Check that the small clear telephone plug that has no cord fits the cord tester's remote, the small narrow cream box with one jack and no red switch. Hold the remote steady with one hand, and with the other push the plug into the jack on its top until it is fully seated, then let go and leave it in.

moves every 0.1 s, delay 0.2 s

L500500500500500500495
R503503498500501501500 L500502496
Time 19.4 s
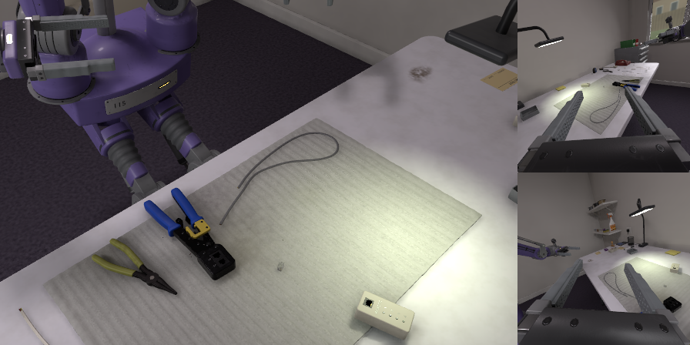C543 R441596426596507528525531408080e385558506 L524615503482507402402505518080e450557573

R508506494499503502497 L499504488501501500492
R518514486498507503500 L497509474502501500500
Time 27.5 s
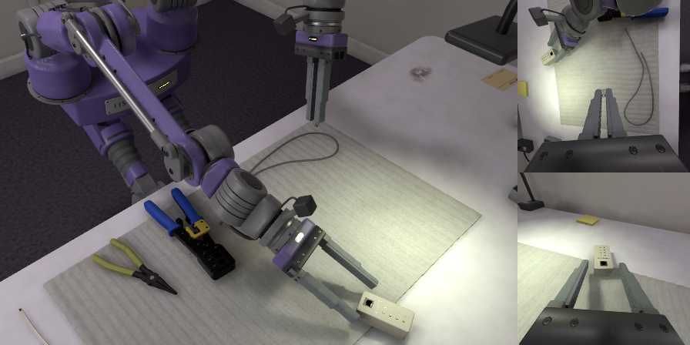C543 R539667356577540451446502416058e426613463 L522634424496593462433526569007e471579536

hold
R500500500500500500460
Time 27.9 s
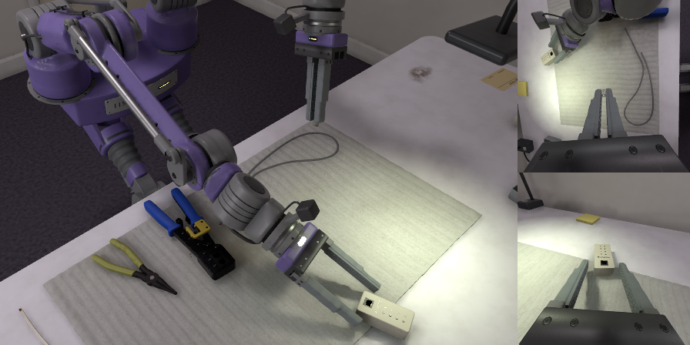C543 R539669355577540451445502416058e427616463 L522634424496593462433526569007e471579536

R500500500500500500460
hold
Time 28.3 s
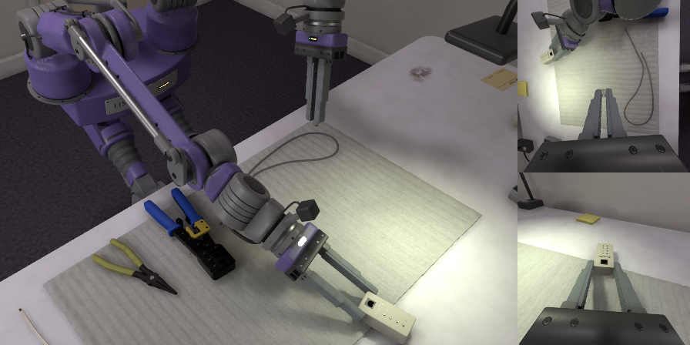C543 R539669355577540451446502416037e427616463 L522634424496593462433526569007e471579536

R500483500
R500475500
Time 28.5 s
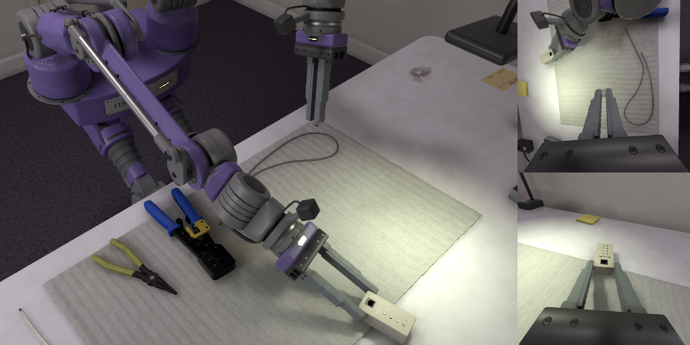C543 R539668355577540451446502416037e427615463 L522634424496593462433526569007e471579536

R500472500
R500473500
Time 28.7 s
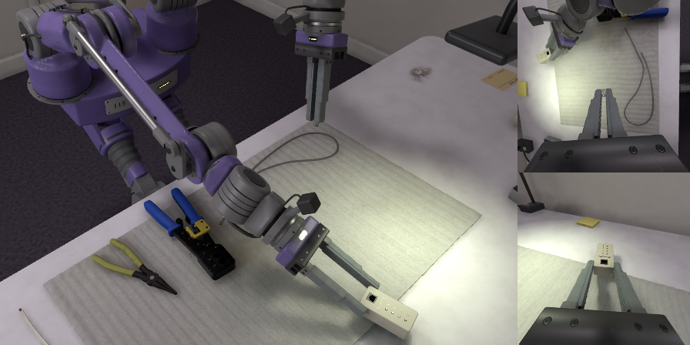C543 R539663355577540451446502416037e426614463 L522634424496593462433526569007e471579536

R500479500
R500487499
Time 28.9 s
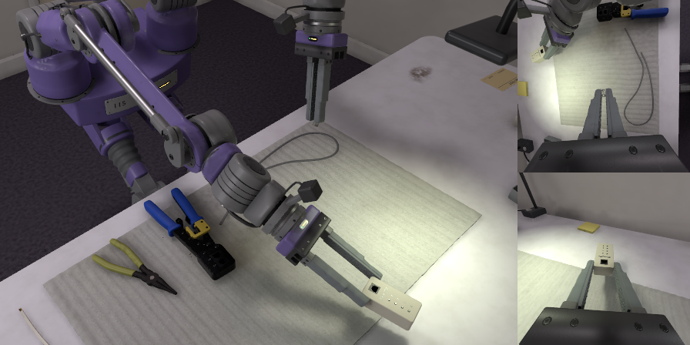C543 R539657355577540451446502416037e426611464 L522634424496593462433526569007e471579536

R500494499500500499500
hold
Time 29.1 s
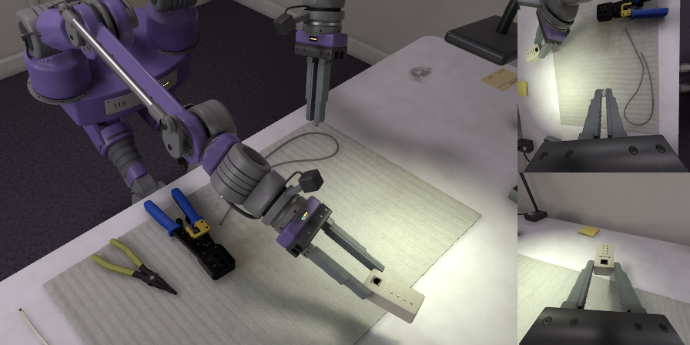C543 R539653355577540451446502416037e425610464 L522634424496593462433526569007e471579536

hold
R499500505498501499500
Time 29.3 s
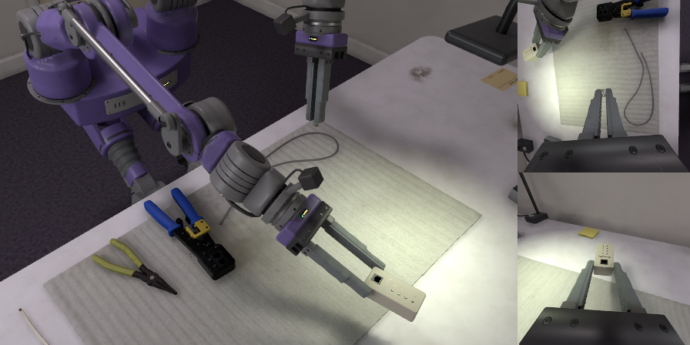C543 R539653355577540451446502416037e425609464 L522634424496593462433526569007e471579536

R497500511496502498500
R493501522494504496500
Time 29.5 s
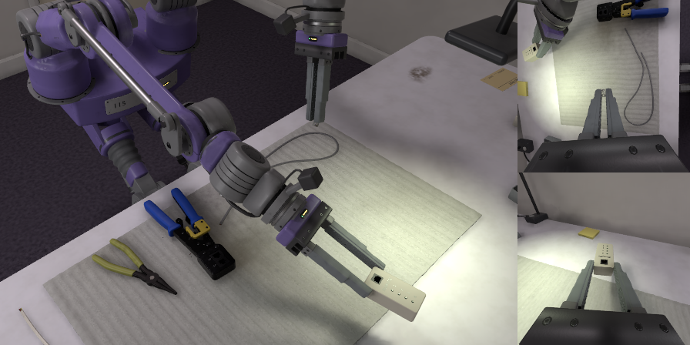C543 R539653355577540450445502416037e425609465 L522634424496593462433526569007e471579536

R489501533491507494500
R485502543489509494500
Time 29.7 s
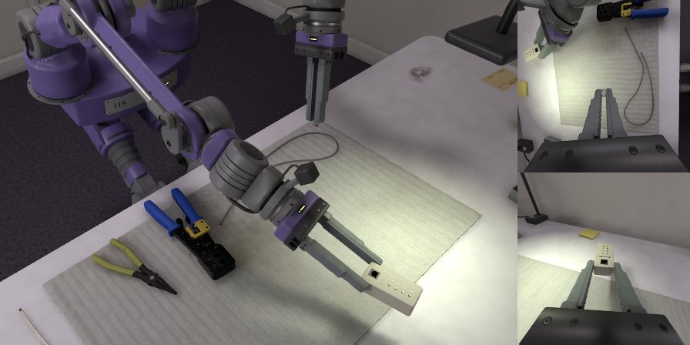C543 R538653358577536447444500417037e425605466 L522634424496593463433526569007e471579536

R483502549489511494500 L500500500
R482502551490512494500 L497502499502501497500
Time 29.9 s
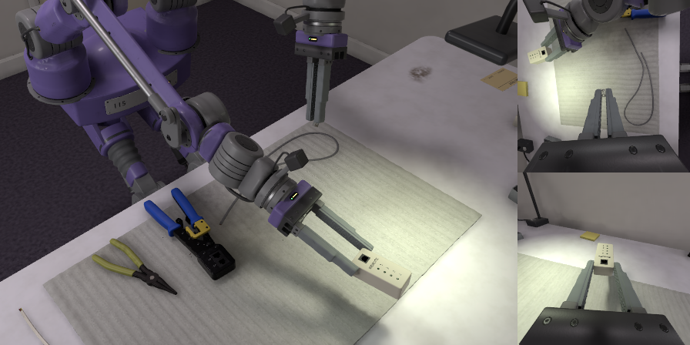C543 R535653366575528441439497421037e424597471 L522634424496593463433526570007e471579536

R481501551491513496500 L494504499505502494500
R480502550493514498500 L490507498508503491500
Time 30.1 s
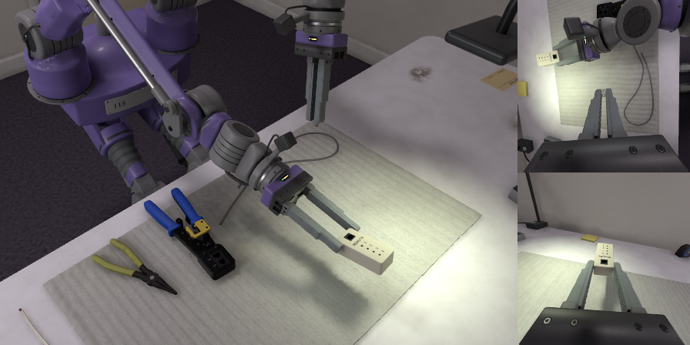C543 R532654378571519433432494427037e423590477 L522634424497593463433526570007e471579536

R481503551495514499500 L489509497510504489500
R483503550497513501500 L489511497511505488500
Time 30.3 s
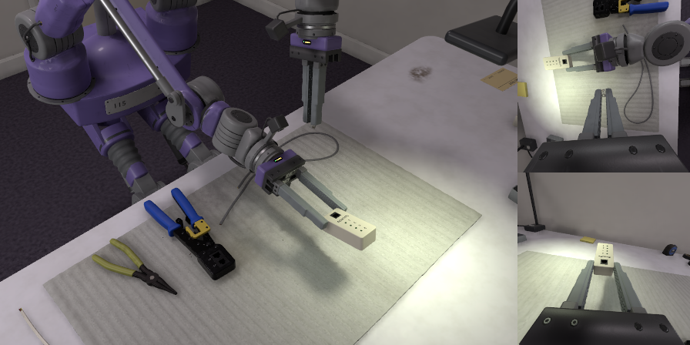C543 R527654388565513425425491434037e423585483 L520635424501594467436526572007e470579535

R484502547499512502500 L491512496511505487500
R486502541500511503500 L493513496511504487500
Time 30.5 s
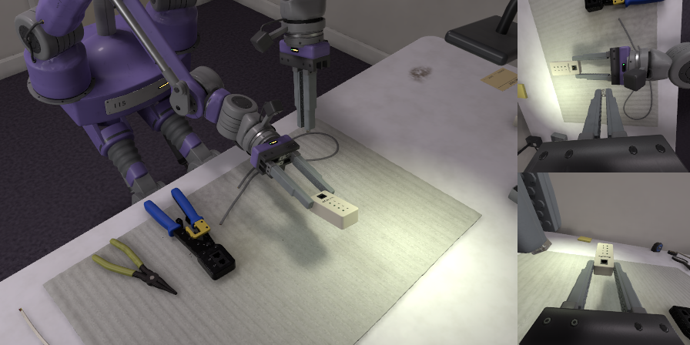C543 R523654400557510419419490442037e424582488 L518637423508596474441525576007e468580533

R489502533501509503500 L495514495511504488500
R494501522501506502500 L499515495511505488500
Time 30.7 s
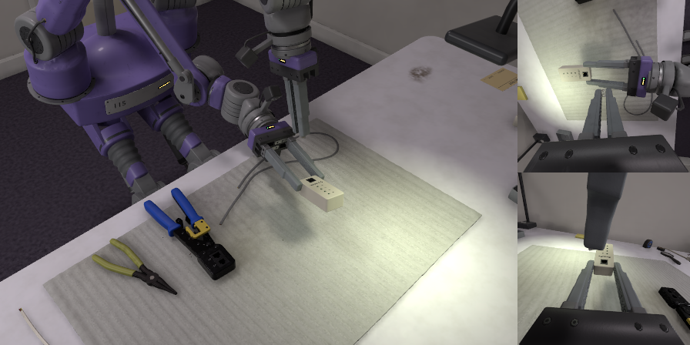C543 R520655407552510415416488447037e424580492 L516639423515597480445525580007e466582530

R497500513501503502500 L501515495510504488500
R498500506500502501500 L503514495507503492500
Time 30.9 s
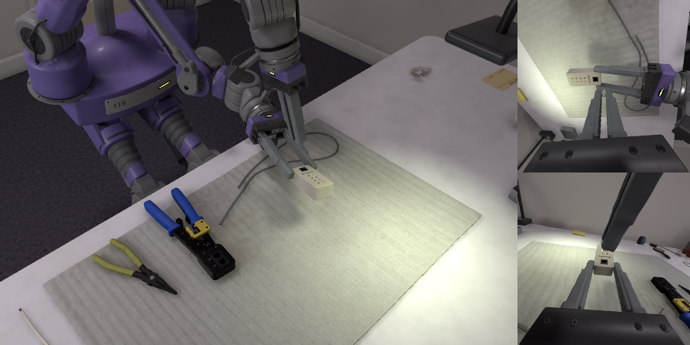C543 R517655416544512411412486454037e425578496 L515643421525596489451522584007e465584527

L503513496
L504510497501500499500
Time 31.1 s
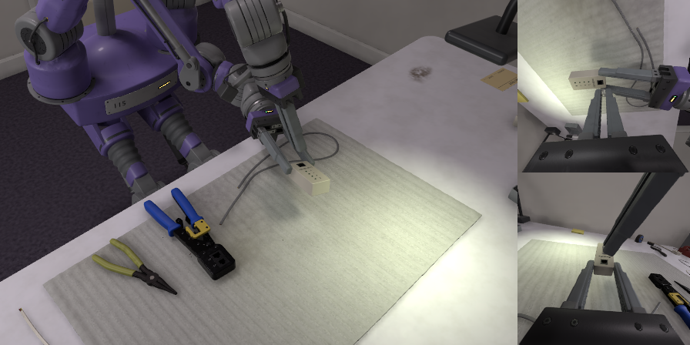C543 R517655418543514411412485456037e424577497 L515646420533594494455521587007e464588523

L503506498
R500500500
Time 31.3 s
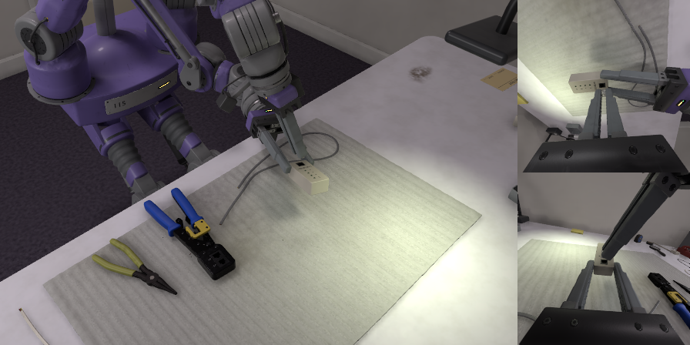C543 R517655418542513410411485456037e425578498 L516649419534594496456520587007e464590521

L500501500
hold
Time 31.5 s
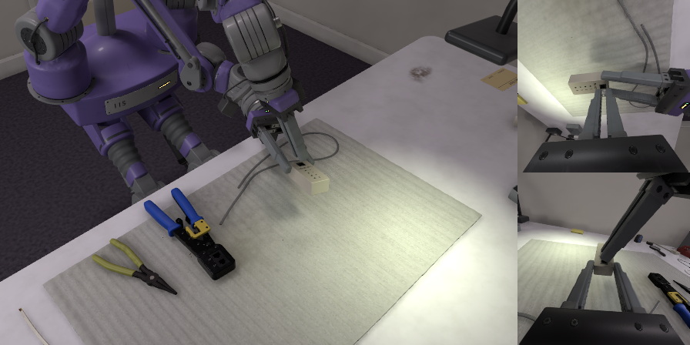C543 R517655418542513410411485456037e425578498 L516650419534594496456520587007e464591520

hold
L499501499499500500500
L498502498499501501500
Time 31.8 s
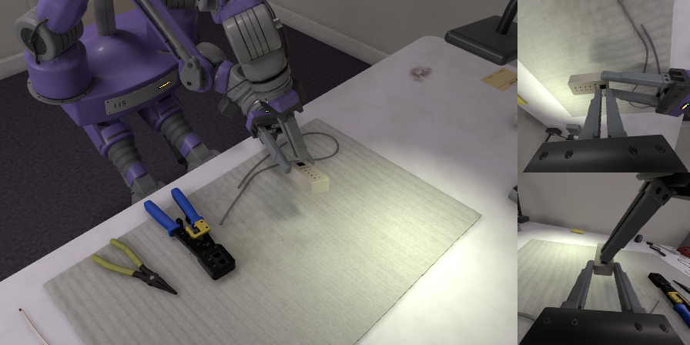C543 R517655418542513410411485456037e425578498 L516650419534594496456520587007e464591520

L498502497499501501500
L499502497499500501500
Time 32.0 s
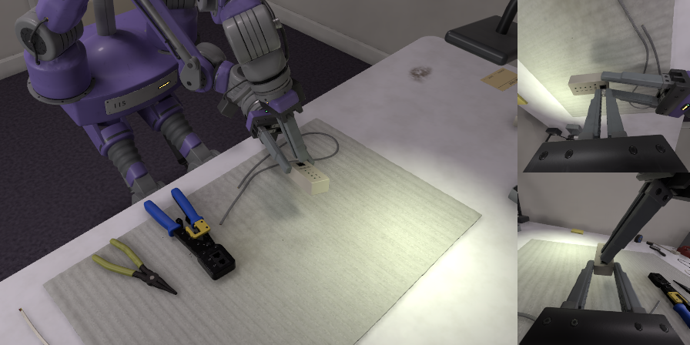C543 R517655418542513410411485456037e425578498 L516650419534594495456521587007e464591521

hold
hold
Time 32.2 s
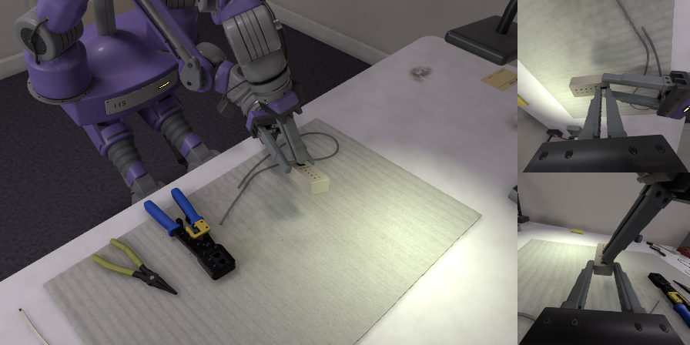C543 R517655418542513410411485456037e425578498 L516651418533594494456521587007e464591521

hold
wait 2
L499501500
